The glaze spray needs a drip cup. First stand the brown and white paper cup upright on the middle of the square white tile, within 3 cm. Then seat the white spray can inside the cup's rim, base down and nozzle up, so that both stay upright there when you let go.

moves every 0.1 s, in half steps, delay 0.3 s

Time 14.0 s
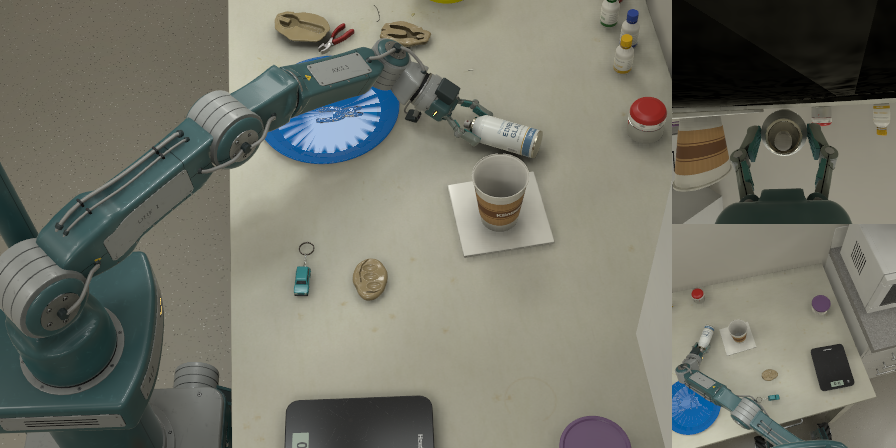C554 R527872572580547462542500591048

R498482498
hold
hold
R498474486504504500500
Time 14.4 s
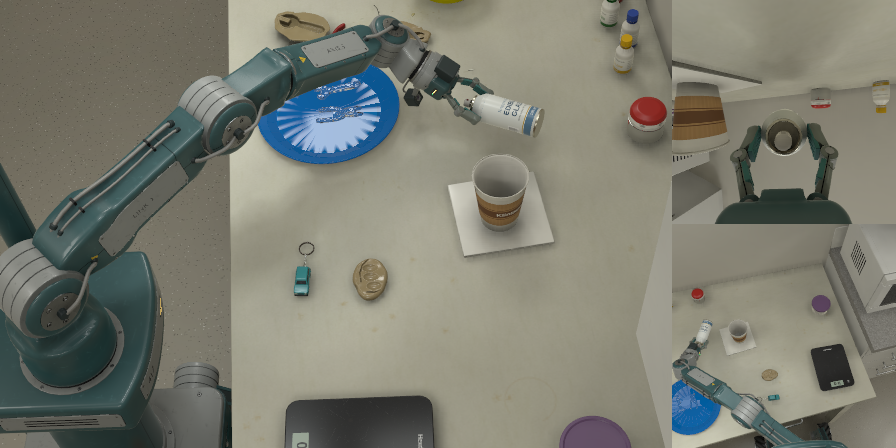C554 R526860572580547463542500591048

R499450474512508501500
R500434466527518505500
R502432462539528508500
R502436462545534509500
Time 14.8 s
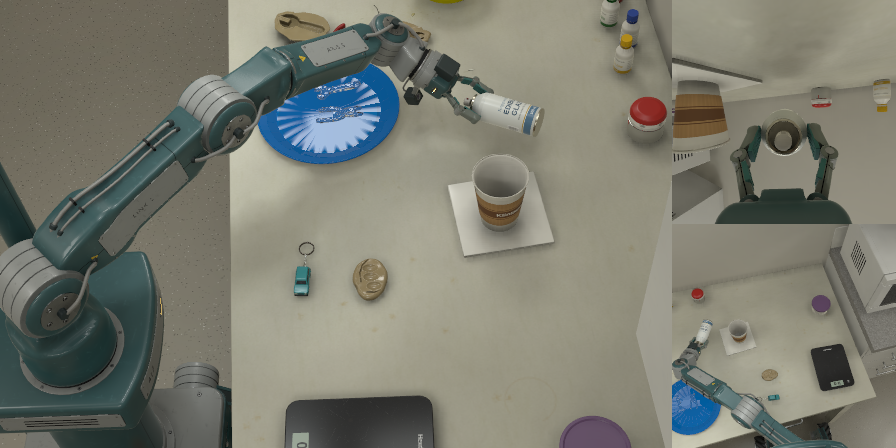C554 R527858571579548462544499590048

R500442464545536509500
R500446466545536507500
R500450464547538507500
R500452464547540507500
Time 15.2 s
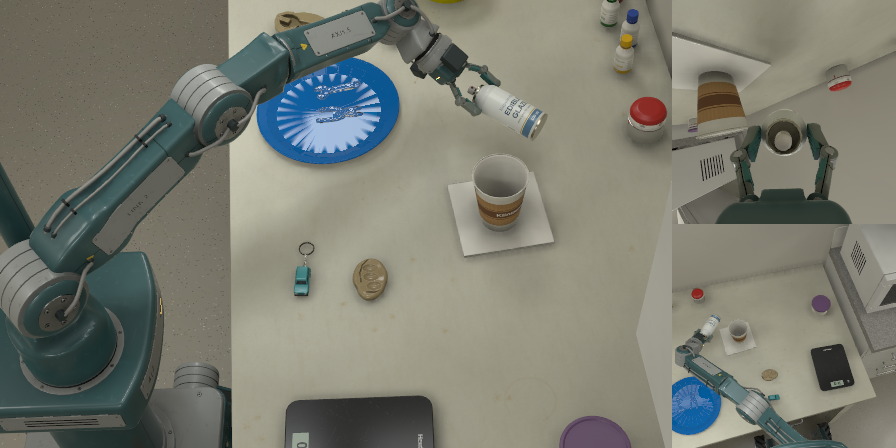C554 R527845563569562463560479577048

R500454464545540507500
R500458464545540505500
R500462466545540505500
R500464466545540507500
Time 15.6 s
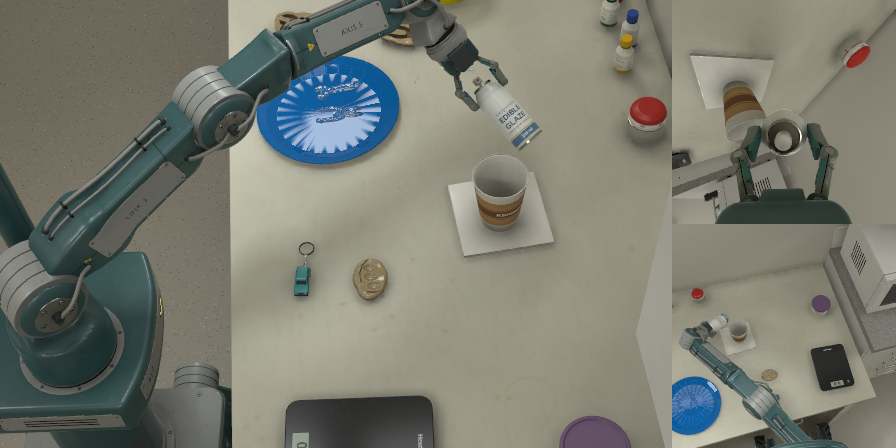C554 R528834556555578470580460545048

R502466464545540507500
R502468464545542505500
R500474466543542505500
R500476464543542507500
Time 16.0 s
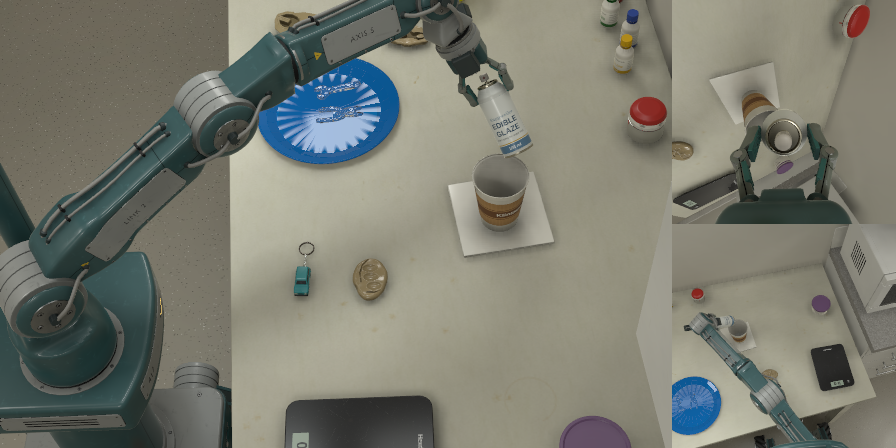C554 R528827549544588484590456503048

R502478464545542507500
R502482464545540507500
R500484464543540507500
R501490456541540507500
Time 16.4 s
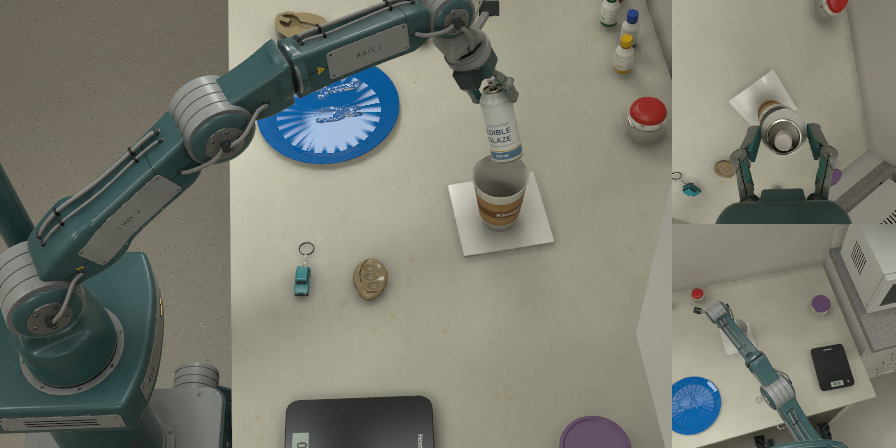C554 R529821541537593502586467461048

R502498451539536506500
R502514462525522503500
R499524478508508501500
R499518490
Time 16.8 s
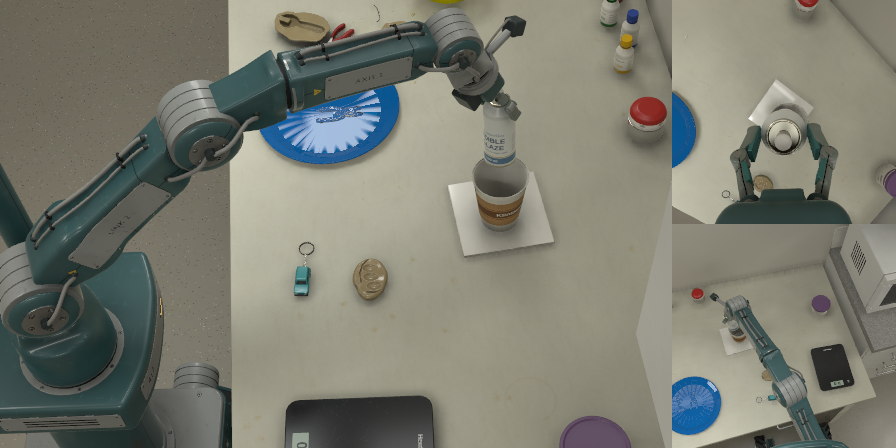C554 R530819533536591522569490428048

R498504496
hold
hold
R499520494
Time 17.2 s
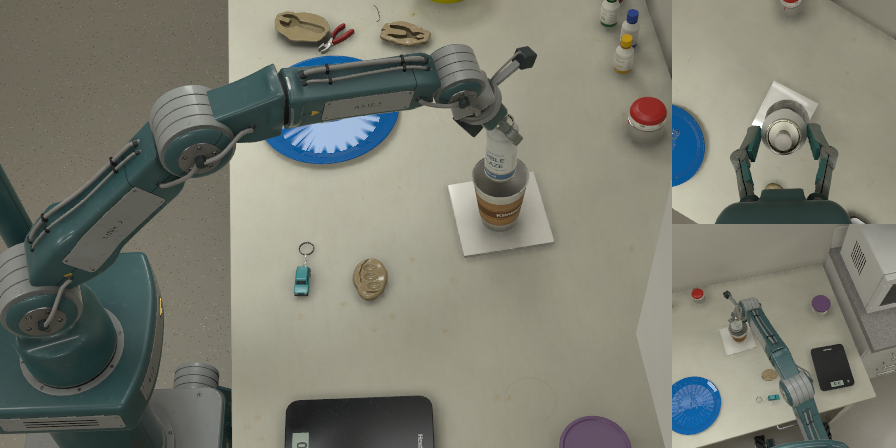C554 R531823528537588528561500421048

R501546492
R499566492500500502500
R498570496
R498570496
